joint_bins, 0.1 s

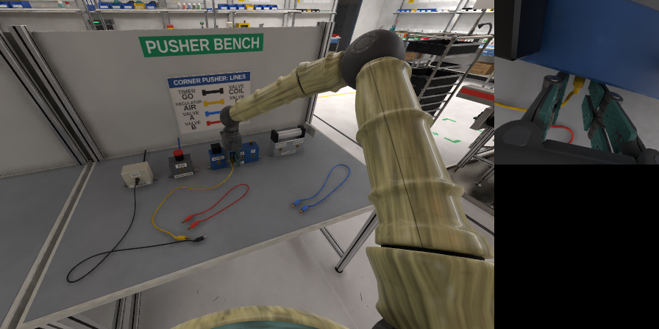R joints 122 22 38 89 -54 -57 38, 833 -136 877, 1 0 -100, 8 -100 0, 28. Torso joints 567. Base. Camera 133 -22 1427, 75 -20 -63, -25 -97 0

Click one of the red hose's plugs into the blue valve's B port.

131 128 128 132 128 129 129 64 128 128 128 128
